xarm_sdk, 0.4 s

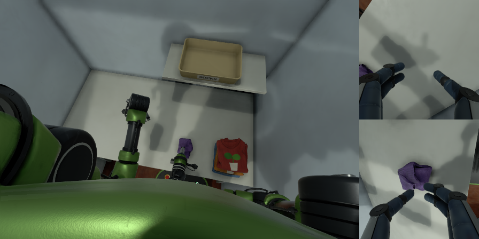R 254 29 86, 48 0 -87, -87 0 -48, 18, tips 0 -18 146, 12 17 146, -12 17 147. L 422 283 172, 0 0 -100, 74 67 0, 56, tips 0 37 146, 12 -36 147, -12 -36 147. Base. Camera 89 12 967, 39 7 -92, 19 -98 0
right.set_servo_cartesian([254.3, 29.5, 86.5, -151.0, -0.2, -89.8])
right.set_gripper_position(122)
right.move_thumb(0.0, -18.3, 145.6)
right.move_index(11.5, 16.9, 146.4)
right.move_middle(-11.5, 16.9, 146.7)
left.set_servo_cartesian([421.6, 282.6, 171.6, 179.9, -0.1, 132.1])
left.set_gripper_position(380)
left.move_thumb(0.0, 37.2, 145.7)
left.move_index(11.5, -36.4, 146.7)
left.move_middle(-11.5, -36.2, 146.6)
base.move(0.0, 0.0, 0.0)

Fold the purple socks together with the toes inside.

right.set_servo_cartesian([266.2, 28.2, 92.3, -154.0, 3.6, -98.0])
right.set_gripper_position(523)
right.move_thumb(0.0, -51.3, 145.8)
right.move_index(11.5, 50.4, 146.5)
right.move_middle(-11.5, 50.8, 146.9)
left.set_servo_cartesian([421.9, 282.7, 171.4, 179.9, -0.1, 132.1])
left.set_gripper_position(378)
left.move_thumb(0.0, 37.8, 145.8)
left.move_index(11.5, -36.4, 146.8)
left.move_middle(-11.5, -35.9, 146.6)
